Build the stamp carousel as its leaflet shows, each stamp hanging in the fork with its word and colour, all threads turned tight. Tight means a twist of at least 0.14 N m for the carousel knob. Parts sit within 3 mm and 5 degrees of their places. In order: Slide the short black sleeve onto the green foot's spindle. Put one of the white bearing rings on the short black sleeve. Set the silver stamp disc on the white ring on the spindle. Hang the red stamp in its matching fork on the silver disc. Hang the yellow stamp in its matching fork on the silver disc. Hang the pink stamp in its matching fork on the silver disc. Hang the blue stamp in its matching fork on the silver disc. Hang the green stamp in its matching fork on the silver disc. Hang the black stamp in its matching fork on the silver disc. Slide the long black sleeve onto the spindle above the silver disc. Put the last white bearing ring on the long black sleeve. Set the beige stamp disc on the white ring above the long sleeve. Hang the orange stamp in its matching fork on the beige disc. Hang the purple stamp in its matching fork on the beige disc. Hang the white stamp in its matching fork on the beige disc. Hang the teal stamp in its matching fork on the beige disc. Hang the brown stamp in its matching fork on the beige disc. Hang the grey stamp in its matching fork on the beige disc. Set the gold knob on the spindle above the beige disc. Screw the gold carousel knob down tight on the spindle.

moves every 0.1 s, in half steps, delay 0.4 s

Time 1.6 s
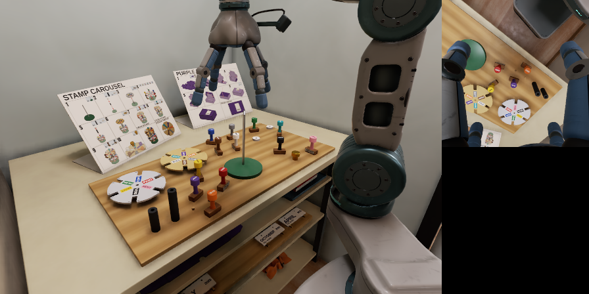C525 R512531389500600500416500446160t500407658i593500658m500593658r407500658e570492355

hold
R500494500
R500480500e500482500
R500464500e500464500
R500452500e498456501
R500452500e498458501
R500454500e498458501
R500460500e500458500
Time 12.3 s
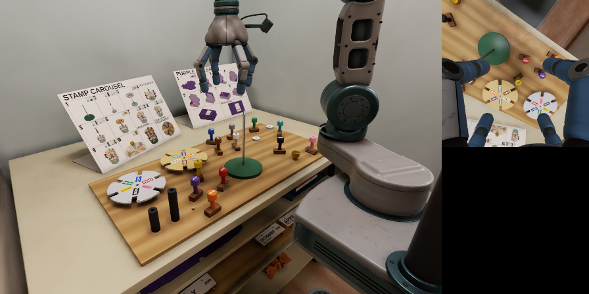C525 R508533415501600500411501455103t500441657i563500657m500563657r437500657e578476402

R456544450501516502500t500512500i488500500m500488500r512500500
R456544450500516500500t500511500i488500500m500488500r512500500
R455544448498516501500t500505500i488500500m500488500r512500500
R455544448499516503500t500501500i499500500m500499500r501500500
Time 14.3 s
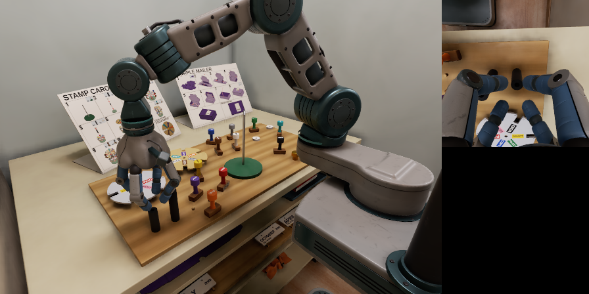C525 R464584366500600500401500511037t500472657i528500658m500528658r472500658e528490383

R500520500
R501540502
R501546502
R500538500
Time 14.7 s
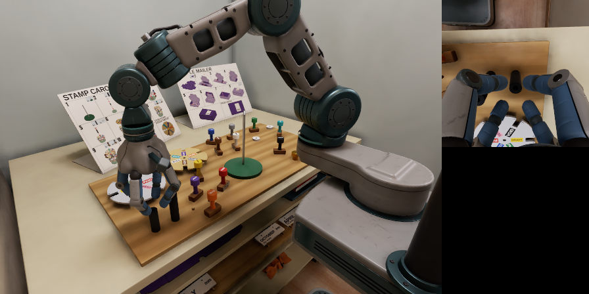C525 R464586365500600500401500510038t500472657i528500658m500528658r472500658e527490383

R502522499
hold
hold
hold
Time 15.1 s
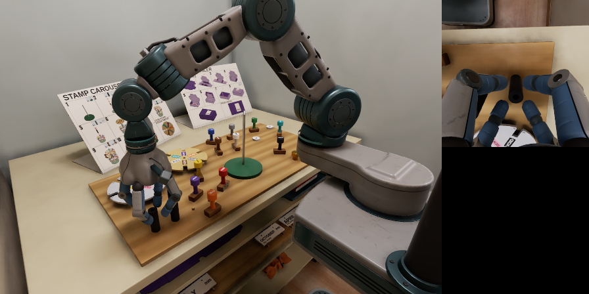C525 R464594365500600500401500510038t500472657i528500658m500528658r472500658e525493382

Rt500505500i495500500m500495500r505500500
R500500500
R500500500500502500500t500505500i494500500m500495500r506500500
Rt500505500i494500500m500495500r506500500
Rt500505500i494500500m500495500r506500500
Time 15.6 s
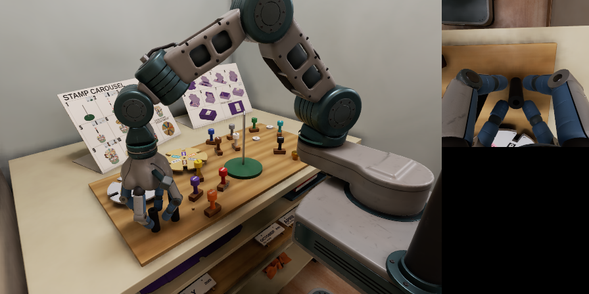C525 R464596365500600500401500510038t500472657i528500658m500528658r472500658e524493382

Rt500505500i494500500m500495500r506500500
Rt500505500i494500500m500495500r506500500
Rt500501500i498500499m500499499r502500499
Rt500504497i491500495m500492495r509500495
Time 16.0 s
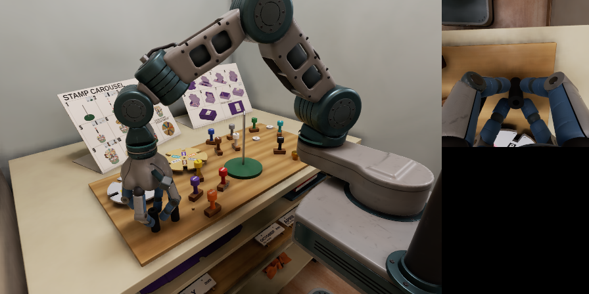C525 R464596365500600500401500511026t500478657i522500658m500523658r478500658e524494382

R500498500t500508495i484500491m500485492r516500491
R500480500t500511494i480500489m500481490r520500489
R499458503
R498432511
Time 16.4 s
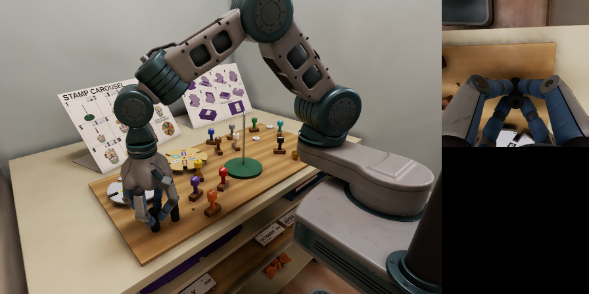C525 R464596365500600500401500511019t500482658i519500659m500520658r481500659e524493382

R499412526
R511402547
R526404565
R547416576
